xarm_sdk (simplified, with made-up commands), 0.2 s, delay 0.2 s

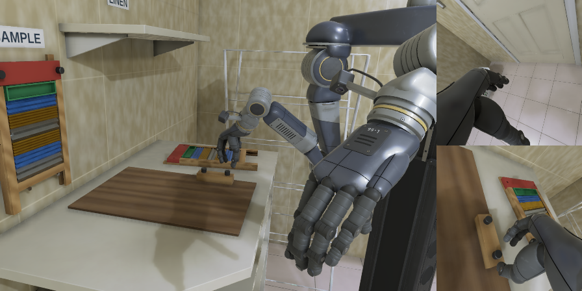R 261 -396 83, 0 0 -100, 4 -100 0, 36, tips 15 21 124, 23 72 125, 6 72 125, -10 41 66, -21 39 60. L 522 218 221, 0 0 -100, -100 0 0, 96, tips 15 12 123, 21 -106 124, 4 -106 125, -13 -107 122, -28 -104 102. Base. Camera 817 430 426, -51 -81 -28, -85 52 4
right.set_servo_cartesian([261.2, -395.7, 82.6, -179.9, 0.1, 2.1])
right.set_gripper_position(320)
right.move_thumb(14.9, 21.3, 124.3)
right.move_index(23.4, 72.4, 125.5)
right.move_middle(6.4, 72.4, 125.1)
right.move_ring(-9.6, 40.5, 66.3)
right.move_little(-21.4, 39.0, 59.9)
left.set_servo_cartesian([521.9, 218.3, 220.7, 179.8, -0.1, -90.0])
left.set_gripper_position(850)
left.move_thumb(15.1, 12.0, 123.1)
left.move_index(21.1, -105.7, 124.2)
left.move_middle(4.0, -106.2, 125.3)
left.move_ring(-12.5, -106.9, 121.5)
left.move_little(-28.1, -104.4, 102.2)
base.move(0.0, 0.0, 0.0)

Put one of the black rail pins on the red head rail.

right.set_servo_cartesian([261.2, -397.3, 66.1, -179.9, 0.1, 2.2])
right.set_gripper_position(217)
right.move_thumb(15.0, 27.3, 124.3)
right.move_index(23.4, 66.2, 125.5)
right.move_middle(6.4, 66.2, 125.1)
right.move_ring(-9.7, 40.6, 66.4)
right.move_little(-21.0, 38.4, 59.4)
left.set_servo_cartesian([521.8, 218.2, 220.8, 179.9, 0.0, -90.0])
base.move(-0.2, 0.1, 0.0)
